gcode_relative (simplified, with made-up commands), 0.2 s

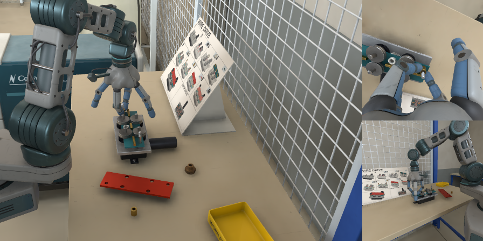R 492 108 88, 0 0 -100, 71 70 0, 10, tips 0 -14 157, 97 0 156, 0 15 157, -98 0 155. Base. Camera 24 -908 773, 48 69 -54, 84 -54 6

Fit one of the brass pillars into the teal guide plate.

G91 G1 X0.0 Y0.0 Z0.0 A0.0 B0.0 C0.0 S0.0
M100 (thumb) 0.0 -1.5 0.2
M100 (ring) 1.0 0.0 0.0
